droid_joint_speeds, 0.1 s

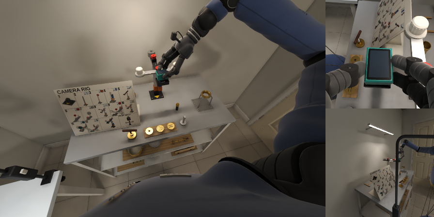R joints 90 60 -66 126 -69 30 167, 596 -134 350, -4 65 -76, 100 5 -1, 36, tips 0 -31 176, 15 27 178, -15 27 177. Torso joints 632. Base. Camera 129 -24 662, 61 -13 -78, -22 -98 0

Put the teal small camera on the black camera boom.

[-0.02, 0.01, -0.01, 0.00, 0.01, -0.02, -0.02, 0.86, 0.000, 0.000, 0.000, 0.000, 0.000, 0.000, 0.000, 0.000, 0.000, 0.000, 0.000, 0.000, 0.00]
